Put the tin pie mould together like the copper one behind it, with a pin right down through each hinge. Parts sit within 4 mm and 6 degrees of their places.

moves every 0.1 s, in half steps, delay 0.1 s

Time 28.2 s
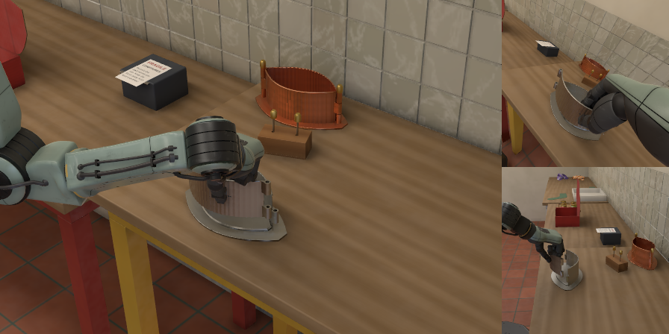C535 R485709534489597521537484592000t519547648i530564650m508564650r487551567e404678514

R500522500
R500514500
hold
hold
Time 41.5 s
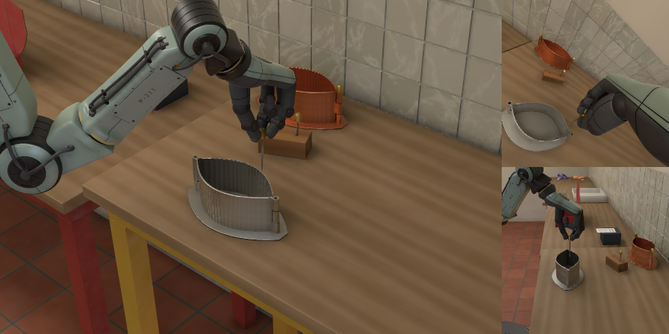C535 R504682540502600498574499568004t519543648i531566650m508566649r487548572e414676518

R526498478498500499500
R517498486
R508498493
hold
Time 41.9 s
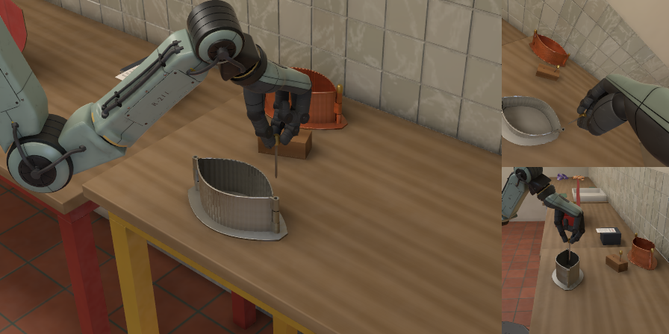C535 R508682536502600498574500568004t519543648i531566650m508566649r487548572e418675517

hold
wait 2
R498504499
R497508496
R498516495503500499500
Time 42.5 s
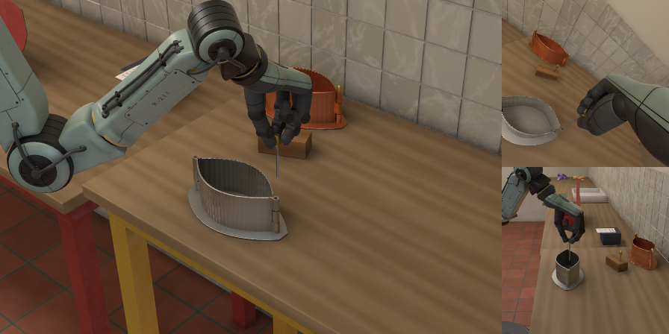C535 R508682536503600498574500568004t519543648i531566650m508566649r487548572e418675517

R498522492
R498526492503500499500
R497528494
R497526496
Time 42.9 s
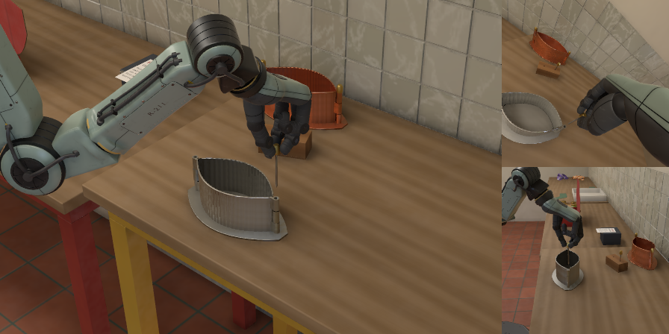C535 R507686535503600500573498568004t519543648i531566650m508566649r487548572e415676516

R498522499
R500516500
R500512500
R500508500
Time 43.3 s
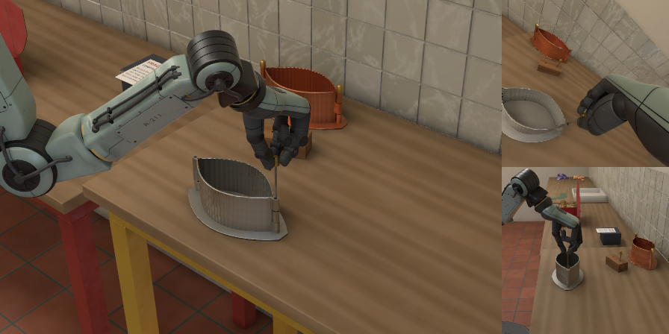C535 R507691534503600500573498568004t519543648i531566650m508566649r487548572e412676516

R500504500
hold
hold
hold
R500504500502500501500
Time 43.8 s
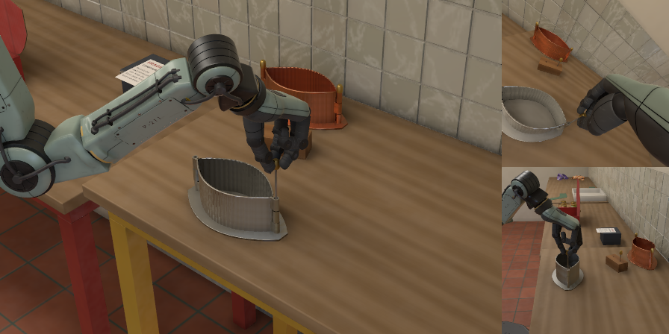C535 R507692534503600500573498568004t519543648i531566650m508566649r487548572e411676516

R500508500
R500514500
R500522500
R499528502
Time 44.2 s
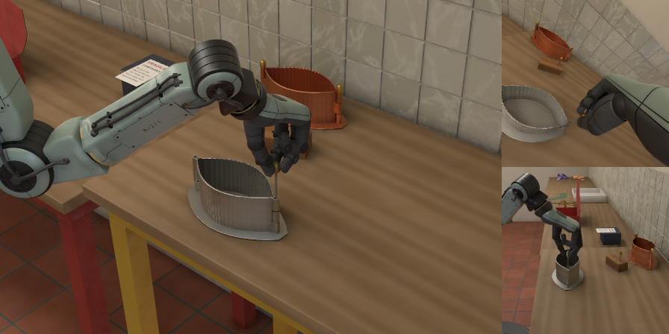C535 R507696534502600500573498568004t519543648i531566650m508566649r487548572e410677516

R500532500
R498534499
R500536500
R500534500
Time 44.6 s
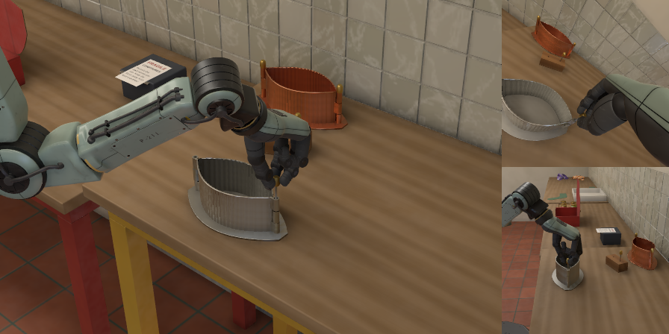C535 R507703534502600500573498568004t519543648i531566650m508566649r487548572e407677516

R498530499
R500520500
R500514500
hold
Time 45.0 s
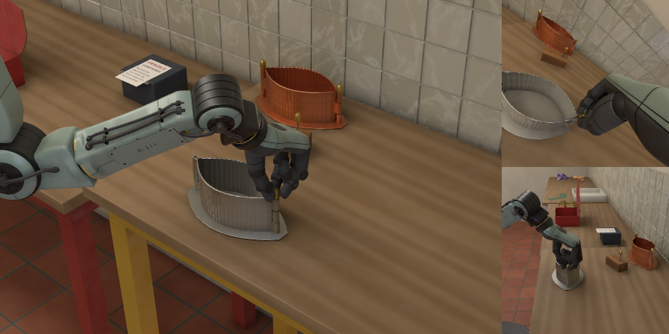C535 R507708534502600500573498568004t519543648i531566650m508566649r487548572e405678517

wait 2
R500500500t500503499i499498499r500499500
R500502500t500501500i500499500m500499500
Rt500499500i500501500m500501500r500501500
Rr500501500
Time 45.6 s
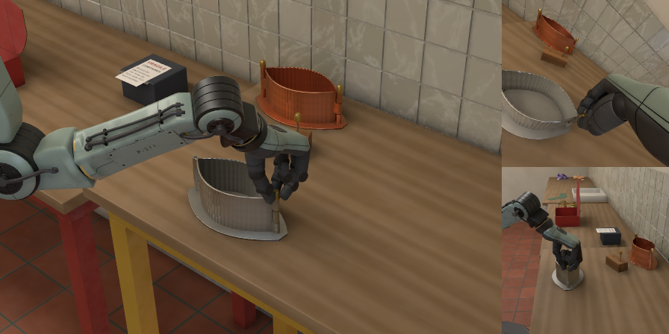C535 R507708534503600500573498568005t519542649i531566650m508566650r487547572e405678517

Rt500499500i500501500m500502500
Rt500499500i500501500
Rt500497500i500503500m500503500
Rt500494500i500509500m500507500r500500502
Rt501491500i500512500m500511500r500500505
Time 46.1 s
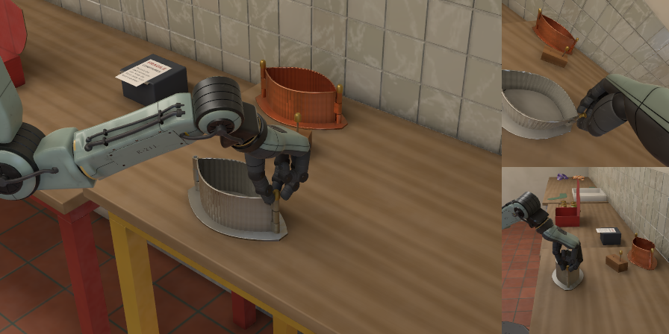C535 R507709534503600500573498568009t519540649i531568650m508569649r487548572e405678517

R500498500t501490500i500512500m500512500r500500506
R500492500t500494500r500500505
R499486502
R502480505
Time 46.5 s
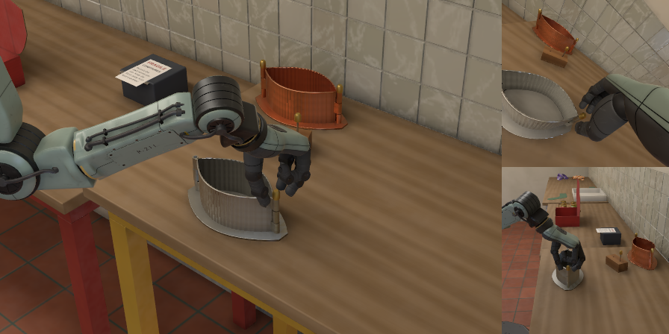C535 R507708534503600500573498568033t519530649i531582650m508582649r487548578e405678517

R503474511500498500500r500500501
R505474524500496500500
R508476539500494500500
R513478555499492502500
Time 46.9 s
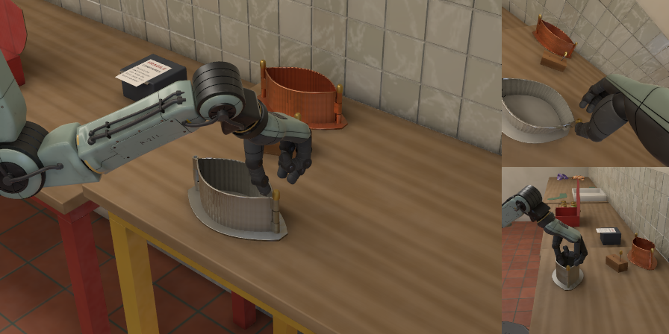C535 R508703537503600500572498569034t519529649i531582650m508583649r487548579e408677517

R517482572499490502500
R518494586500488500500
R522502597502488501500
R521504601502486501500
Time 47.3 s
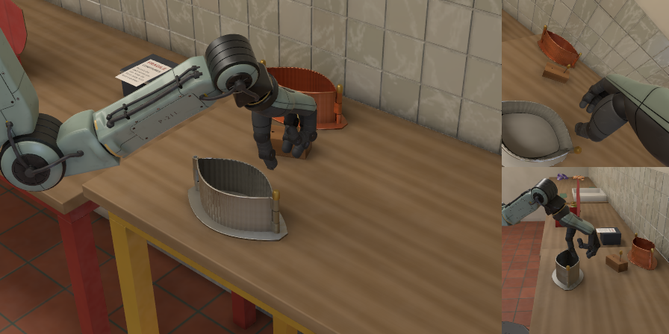C535 R511700552502600500567499574034t519529649i531582650m508583649r487548580e414676520

R523504602502486501500
R523506602502486501500
R523506602500486500500
R522504597500486500500
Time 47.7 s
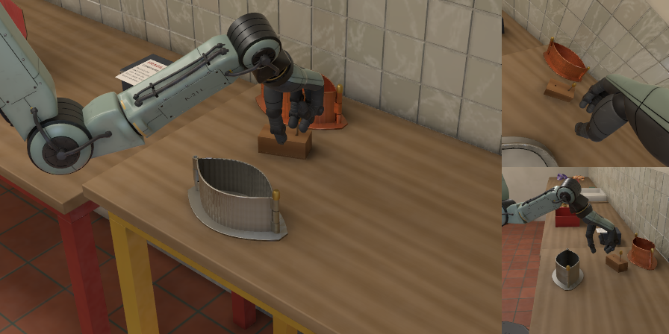C535 R516701577500600500558500582034t519529649i531582650m508583649r487548580e426671529

R519504586502488501500
R515504568503490499500
R512504552503492499500
R509502537
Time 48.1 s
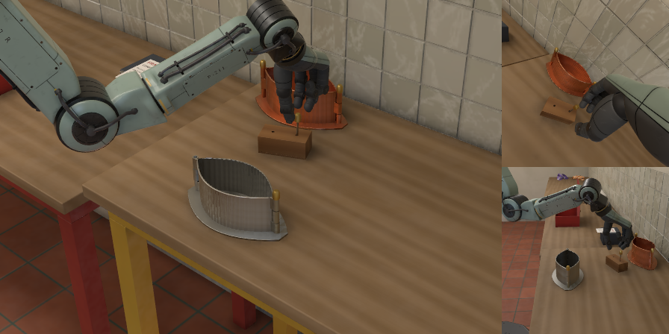C535 R519702594500600499551501586034t519529649i531582650m508583649r487548580e431668535

R505500524501498498500
hold
R501500503
hold
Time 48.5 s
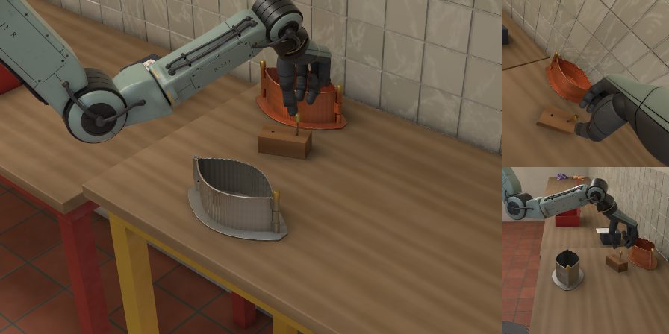C535 R521702599500600500549500587034t519529649i531582650m508583649r487548580e434666538

hold
hold
R499502502t500504500i500496500m500497500
R499506502t500505500i500494500m500496500
R498512503t500505500m500496500
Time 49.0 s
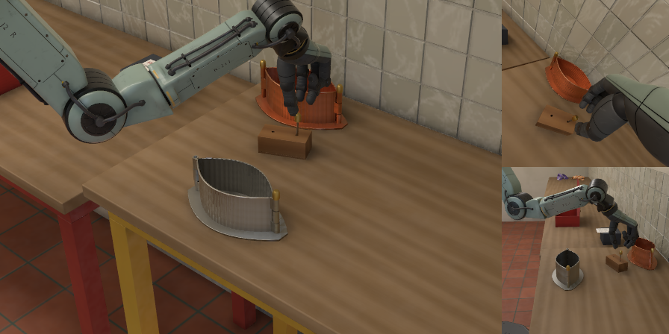C535 R521703600500600500549500587028t519532649i531579650m508580649r487548580e433666538

R498516503t500504500i500494500m500496500
R498520503t500504500i500494500m500496500
R499522502t500504500i500494500m500496500
R497522501t500504500i500494500m500496500
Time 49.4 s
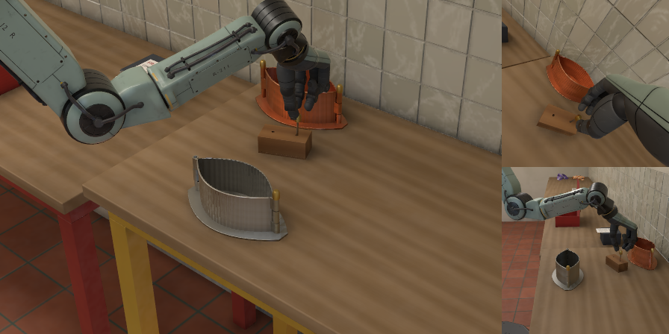C535 R520707600500600500549500587017t519537649i531572650m508575649r487548580e433667538

R497518501500498500500t500504500i500494500m501496500
R500512500t500504500i500494500m501496500
R500506500t500504500i500494499m500496500
R500502500t500505500i500495499m500495500
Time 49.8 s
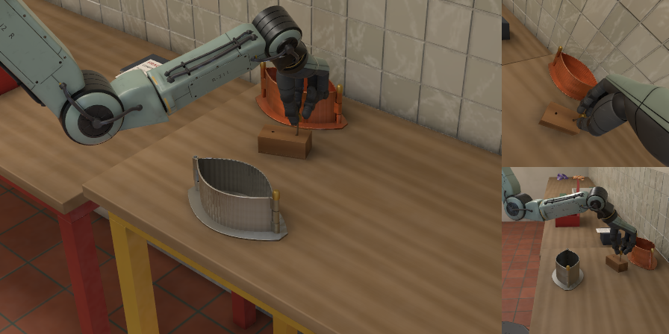C535 R520710601500600500548500588008t519541649i531566651m509571650r487548580e432667538

Rt500499500i500499500
Rt500501500i499499500m499500500
Rt501506498i499498499m500499499r500500499
Rm500500499r500500497
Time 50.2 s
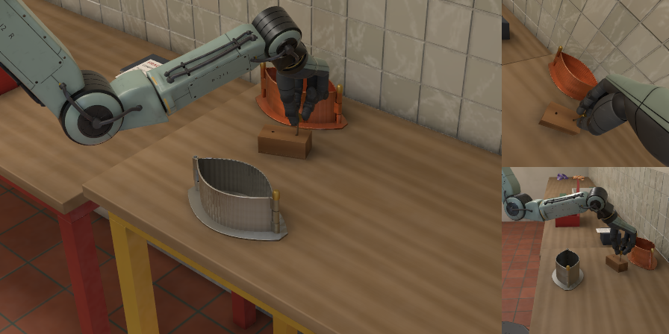C535 R520710601500600500548500588005t519542649i531564650m508569650r487548579e432667538

Ri499497499m500498499r500500496
Rt500504499
Rr500501497
hold
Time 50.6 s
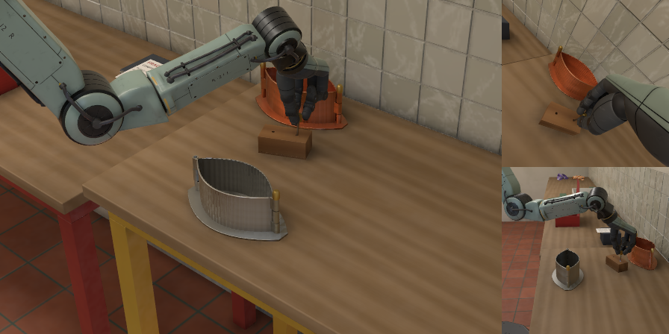C535 R520710601500600500548500588004t519543649i531564650m508569649r487548575e432667538

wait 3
Rr500500499
hold
Rt501505499r500501499
Rr500501499
hold
Rr500500499
hold
Rm500497499
hold
hold
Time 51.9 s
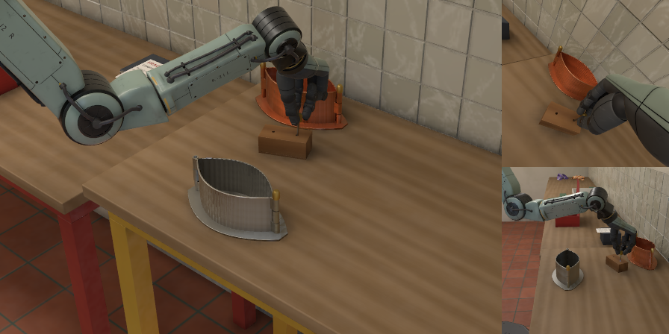C535 R520710601500600500548500588004t519543649i531564650m508569650r487550572e432667538

Rr500499500
Rm500498499
hold
Rr500499500
hold
Rr500499500
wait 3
R500494500
R500488500
R500478500
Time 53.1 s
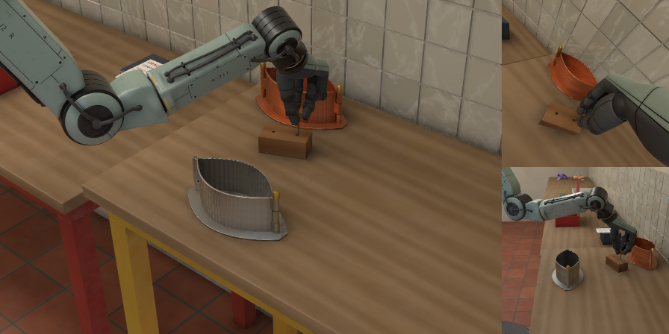C535 R520709601500600500548500588004t519543649i531564650m508569650r487548572e432667538

R500468500
R500456500
R498448499
R493444496
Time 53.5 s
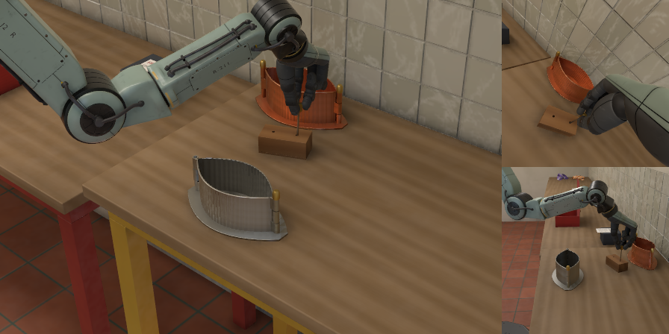C535 R520701601500600500548500588004t519543649i531564650m508569650r487548572e434666538

R486444492
R473450483
R459458475
R444468469500502500500
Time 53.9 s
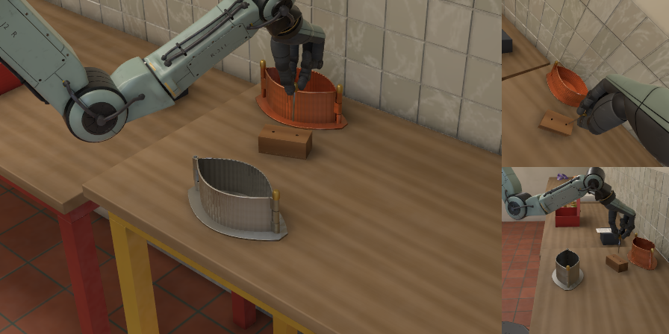C535 R517691599501600500548500587004t519543649i531564650m508569650r487548572e433666538

R432476462
R420482455497500501500
R413486451
R411490450497500501500
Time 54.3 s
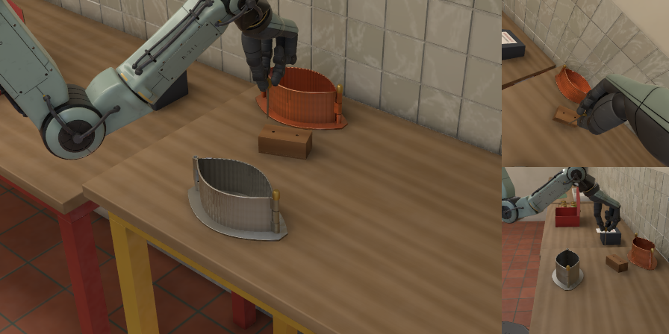C535 R503684590502600500549499587004t519543649i531564650m508569650r487548572e423672533

R411490450
R418490454497500501500
R428492457
R440494464497500501500
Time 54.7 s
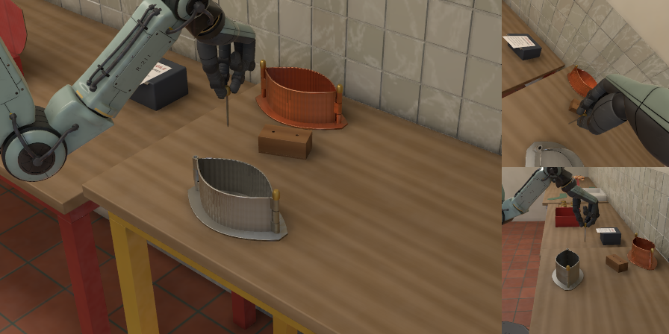C535 R482681578503600499550500587004t519543649i531564650m508569650r487548572e405677525

R453496474
R467498481
R479498488
hold
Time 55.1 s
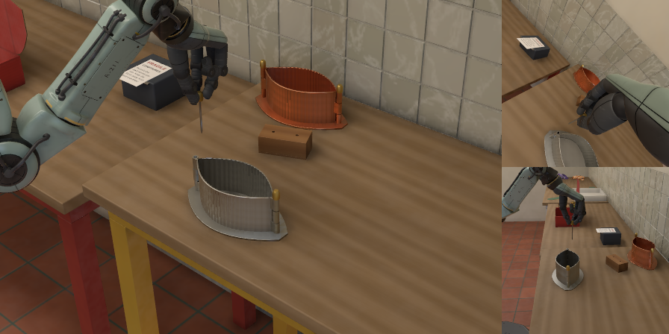C535 R473680573503600498550500587004t519543649i531564650m508569650r487548572e399678522

R498500499
hold
hold
hold
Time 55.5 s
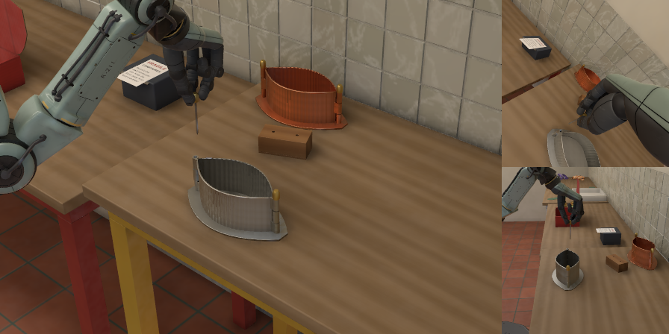C535 R472680572503600498550501587004t519543649i531564650m508569650r487548572e398679522

R499504497
R497510494502500501500
R497516489503502502500
R496522486503502502500
R493528487503500502500
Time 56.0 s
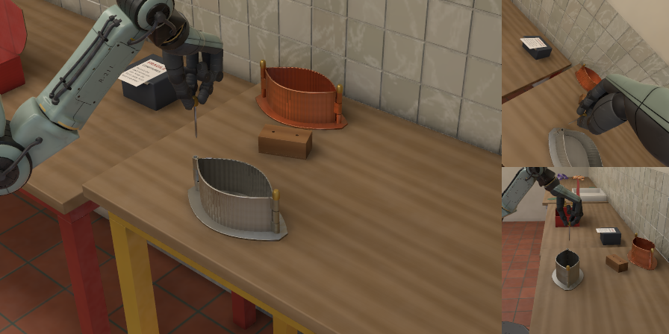C535 R472682571502600499550500587004t519543649i531564650m508569650r487548572e396679521

R495530488504500500500
R496528491
R497524496
R498520499
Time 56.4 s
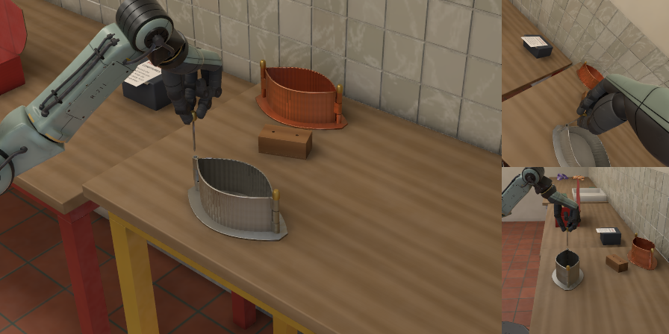C535 R471689568501600502550498586004t519543649i531564650m508569650r487548572e390679519

R500514500
R500508500
R500504500
R500502500
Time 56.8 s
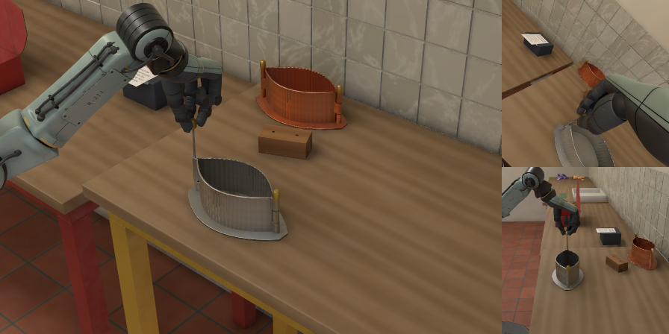C535 R470692568501600501550498586004t519543649i531564650m508569650r487548572e388679518

hold
hold
R500504500
R500508500
R500516500499500502500
